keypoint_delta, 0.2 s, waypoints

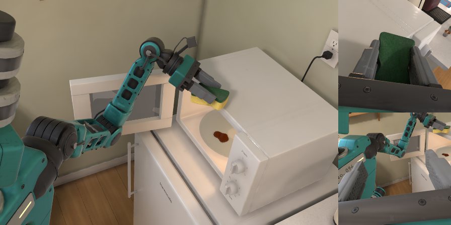R -33 486 186, -18 7 98, 98 -5 18, 94. L 169 614 794, 85 42 -32, -35 0 -94, 48. Camera 1794, 5 66 75, 100 -7 0

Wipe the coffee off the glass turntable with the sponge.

R500500500500500500500500500 L463527481511501518499503513
